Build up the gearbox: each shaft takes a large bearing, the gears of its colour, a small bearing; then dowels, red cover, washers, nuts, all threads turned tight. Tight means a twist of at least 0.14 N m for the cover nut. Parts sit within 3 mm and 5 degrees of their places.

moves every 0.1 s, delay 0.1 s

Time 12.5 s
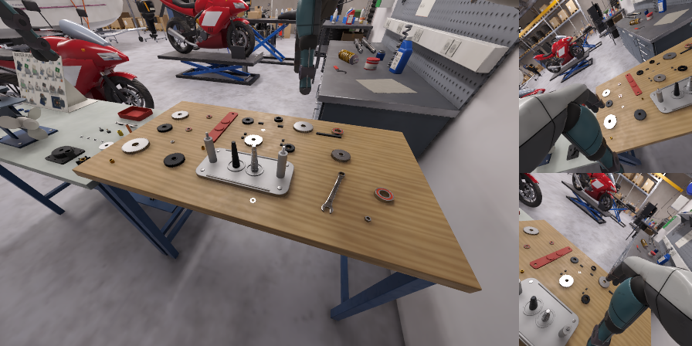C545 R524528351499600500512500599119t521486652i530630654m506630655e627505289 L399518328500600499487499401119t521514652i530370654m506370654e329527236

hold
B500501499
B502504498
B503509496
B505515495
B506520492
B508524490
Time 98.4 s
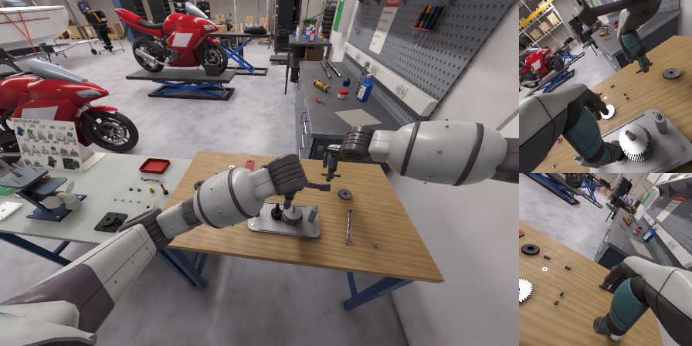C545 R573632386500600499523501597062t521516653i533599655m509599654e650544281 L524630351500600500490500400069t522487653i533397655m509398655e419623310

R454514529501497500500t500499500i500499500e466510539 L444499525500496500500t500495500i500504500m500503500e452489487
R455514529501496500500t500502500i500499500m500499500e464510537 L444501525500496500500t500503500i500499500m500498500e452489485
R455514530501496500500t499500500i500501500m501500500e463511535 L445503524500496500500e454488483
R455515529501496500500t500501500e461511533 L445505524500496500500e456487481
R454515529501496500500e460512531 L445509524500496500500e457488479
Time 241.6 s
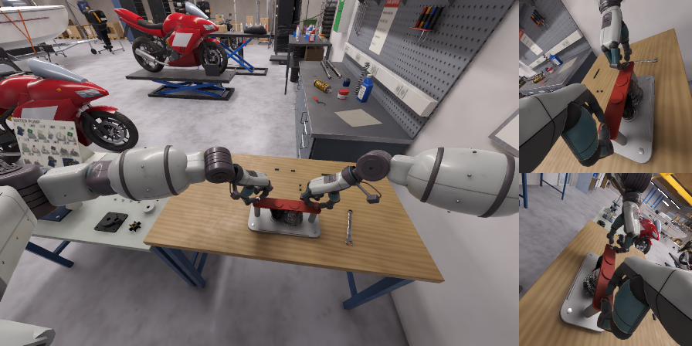C545 R556641346501600501403501525005t524540633i527577635m509554592e659554267 L499641352499600499419499442006t524460633i526423635m509445592e367576307

R499500500499454500500 L500501500501454500500
R498499500499449499500 L500501500501449500500e533531514
R498500499499445499500 L499501500501445501500
R499500499499443499500e463501548 L500500499501442501500e555535522
R500500500498450499500 L501500499500450502500
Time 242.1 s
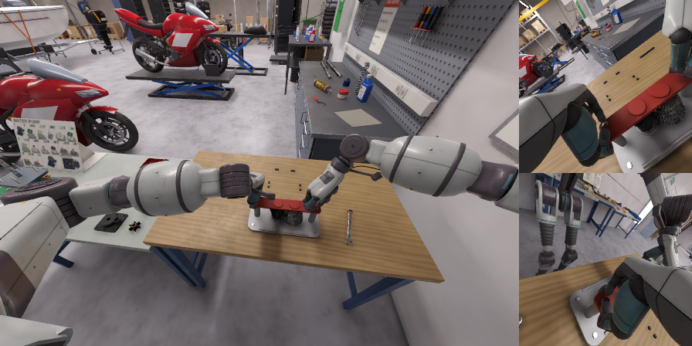C545 R555640345499600501415500447005t524540633i527577635m509554592e648562282 L498641352501600499485499401006t524460633i526423635m509445592e378590311

R500499501498471498500 L501500499501471502500
R500500500499489498500
R500500499 L499500499501498502500
L500500499
hold
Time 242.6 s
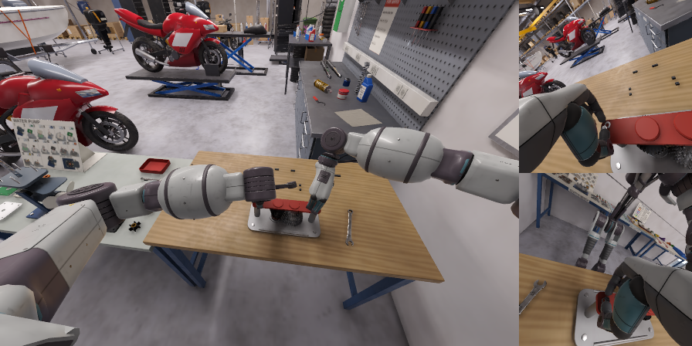C545 R555640345499600500447500415005t524540633i527577635m509554592e639562292 L498641352501600500531500405006t524461633i526423635m509445592e392599316

hold
hold
Rt500502500i500497500 Li500503500
Rt500504500i500495500 Li501505500
Li501505500
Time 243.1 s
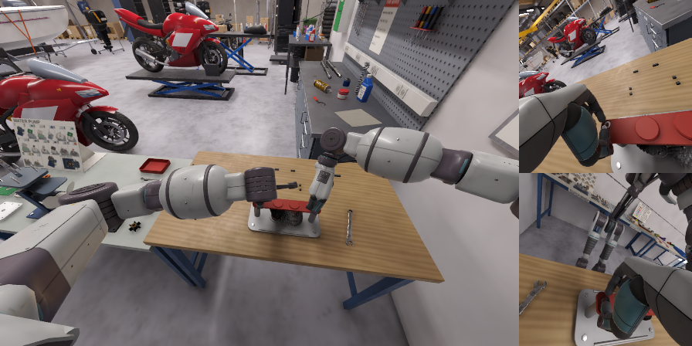C545 R555640345500600500447500415005t524540633i527576635m509554592e639562293 L498641352500600500531500405006t524460633i526423635m509445592e392599316

Rt500503500i501495500 Li500505500
Rt500498500i501495500 Li500505500
Ri500498500 Li500505500
Rt500501499i500498498 Li500502500
Rt501506498i501496497m500500496 Lt501497499i501502498m500500499
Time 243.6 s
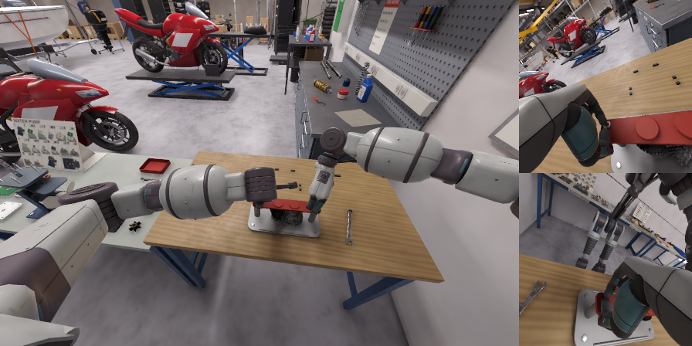C545 R555640345500600500447500415001t524541633i527571636m509554592e639562293 L498641352500600500531500405001t524460633i527431636m509445592e393599316

Rt501508497i501493496 Lt501495498i501503497m500500496
Rm500500496 Lt501494498i501505497
R500500501500508500500t501508497i502492496m500500496 L500500500500508500500m500500496
R500500501500529500500m500500496e518499481 L501500501500528500500m500500496e470480493
R501501502500547500500m500500496 L501500501500547500500t501494498i501506497m500500496
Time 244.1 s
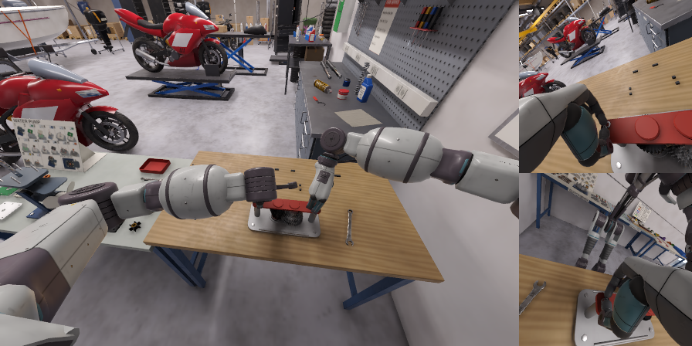C545 R555640345500600500445500417000t524543632i527571635m509555587e640562292 L498641352500600500528500404000t524459633i527431635m509445588e392598316

R501501502500556500500i501491496m500500496e535497456 L500500501500556500500t501493498i501507497m500500496
R502501501501556501500 L500500501500556499500
R502501501501552501500m500500496e530491457 L499500501500551499500t501492497i502508496m500500497e463466484
R502501501501548501500 L499500501499547498500
R501501501501542501500 L499500502499542499500t501491496m500499497
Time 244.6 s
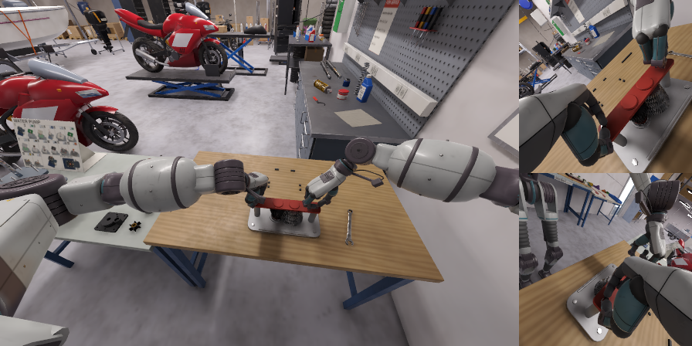C545 R555640346501600499401501488000t524543633i528571636m509555581e654560274 L499641353498600500445499416000t524459633i527431636m509445583e371583309

R502501501502537501500m500501499 L499500501499537499500
R502501501501534501500e511491480 L500500501499534499500
R501501500501533501500 L500499502499533499500e500479508
R501501500501533501500e507511481 L500499502500533499500e505480511
R501501500501533501500 L500500502500533499500
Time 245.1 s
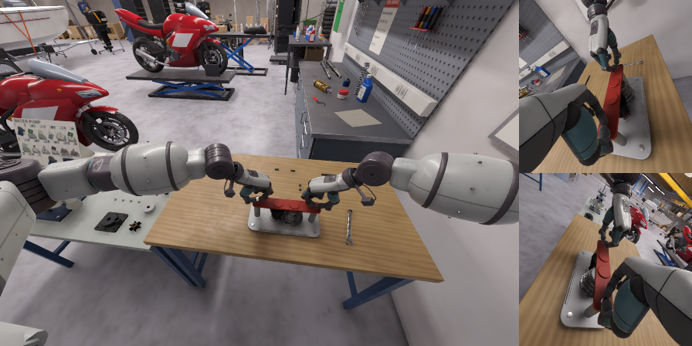C545 R556640346501600499414501550000t525543633i528571636m509556579e660556263 L500641352499600500406499467000t525458633i528431636m509444580e368572310

R502501500501534500500 L500500502499533500500
R501501500501535500500 L500500502499535500500
R501501500501537500500 L500500502499537500500e522517513
R501501500501539500500 L500500502500538500500e526525513
R501501500501543499500 L500500501500543501500
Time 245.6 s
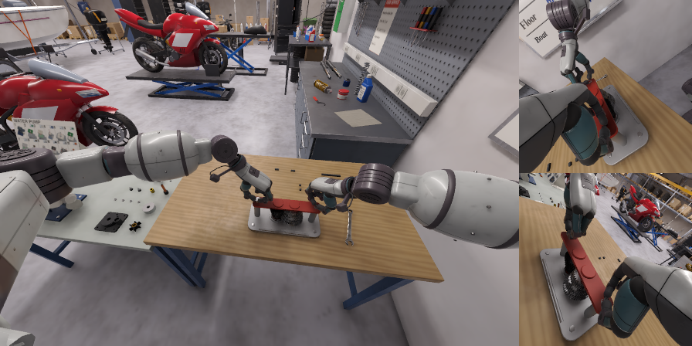C545 R556640346500600499457501590000t525543633i528571636m509556579e661564258 L500641352500600500403500525000t525458633i528430636m509444580e374572316

R501501500501548499500 L500500501500548501500
R501501500501552499500 L501500501499553501500
R501501499501554499500e467530542 L501500501499555502500e551497530
R500500500500541499500 L501500501500541502500
R500500500500521498500 L501500502500520502500
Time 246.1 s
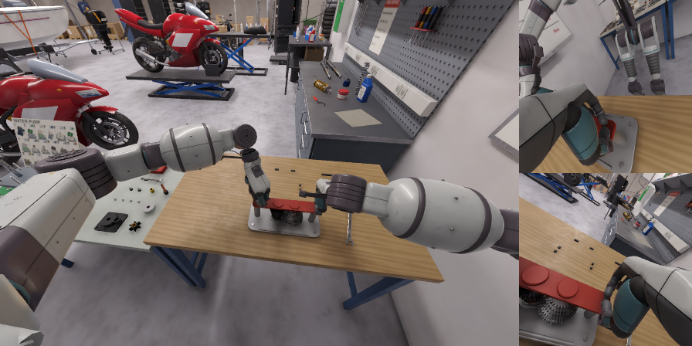C545 R557640345499600500537500593000t525543633i528570636m509556579e652576270 L500641351501600500453501588000t524458633i528430636m509444580e393577326

L501500501500505501500
hold
hold
Rt500506497i500496497 Lt500495498i500507497m500500499
Rt500501499i500499499 Lt500499499i500502499m500500499
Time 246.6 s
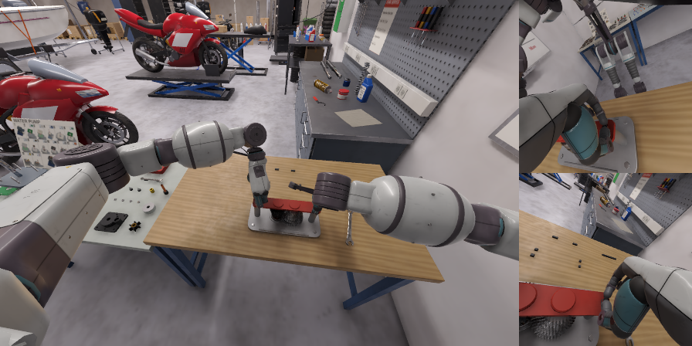C545 R557640345500600500553500585000t525542633i527570636m509556579e648579275 L500641351500600500469500595000t525458633i528430636m509444579e398576329

Rt500499500i500501500 Lt500501500i500499500m500500501
Lm500500501
Rt500498500i500501500 L500500502t500502500i500498500
Rt500498500i500502500
Rt500496500i500504500 Lt500504500i500496500
Rt500497500i499506500m500499506 Li499493499m500501505
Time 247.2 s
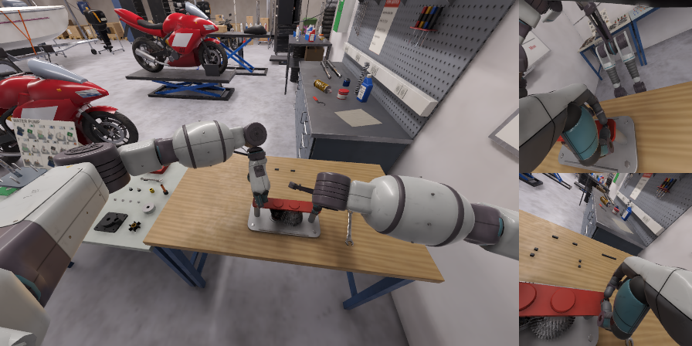C545 R557640345500600500553500585002t524540633i527571636m509556579e648579275 L500641352500600500469500595003t525459633i528428636m509444580e398576329

Rt500499500m500498509 Lt500501500i499495499m500500507
Rt500501500m500498509 Lm500500507
R500501501500493500500t500502500m500500507 L500500500500494500500t499499500i499500500m500500507
R499501501500474500500m500501505 L500500500500474500500m500501506e478501488
R500501501499456500500 L499500501500455500500i500501500
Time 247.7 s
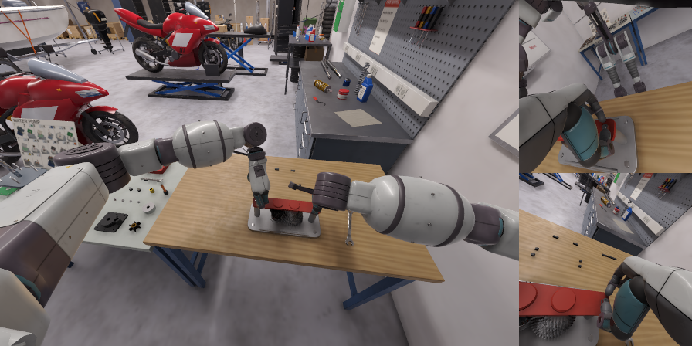C545 R556640345500600500551500586006t524539633i526577636m509553589e648579274 L500641352500600500467500594007t525461633i527422635m509445589e398576329

R500499500500447501500e531470459 L499499500500447500500t500499500i500501500e453500472
R500499500500447502500 L499500499500448499500
R501499501500452502500 L499500500500453498500
R501500502499457502500 L499500502500457497500e465495476
R500500502499461502500m500500501e508479492 L500500501501461498500
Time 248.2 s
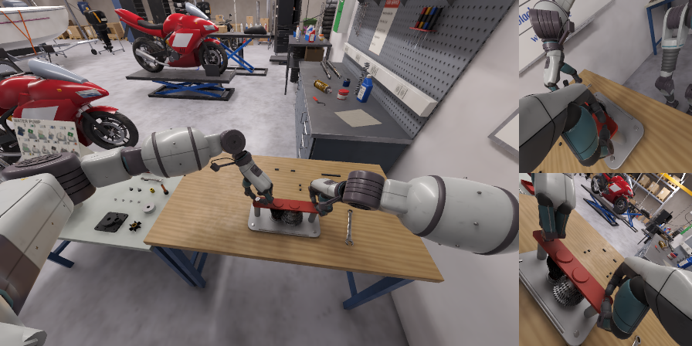C545 R556641346502600500473501596005t524540633i526577636m509554592e660567260 L500641352498600500409498541005t524460633i526423635m509446592e379576318

R500499502500464502500 L500499501501464498500
R500498501500466502500e501479505 L500499499501466498500e482502483
R500500500499467501500 L499501499500467499500
R499499501499467501500 L499501499501467499500
R499500501499467501500 L499500501501467499500
